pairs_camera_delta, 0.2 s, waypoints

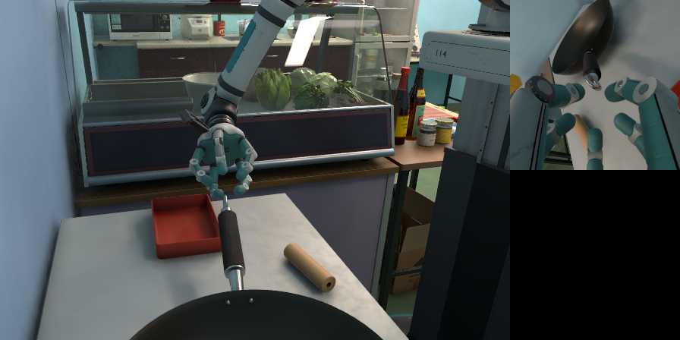R -55 20 830, 11 66 -74, 16 72 67, 45, tips 0 -31 147, 29 -10 146, 18 24 146, -18 25 147, -29 -10 146. Base. Camera 480, 2 -92 -38

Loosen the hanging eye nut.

position x=-2 y=+5 z=-10 rotation rx=+0.7 ry=+3.7 rz=-5.0 grip=+1 thumb thumb_x=+0 thumb_y=+0 thumb_z=+0 index index_x=+0 index_y=+0 index_z=+0 middle middle_x=+0 middle_y=+0 middle_z=+0 ring ring_x=+0 ring_y=+0 ring_z=+0 little little_x=+0 little_y=+0 little_z=+0 | base forward=+0 left=+0 turn_left=+0.0
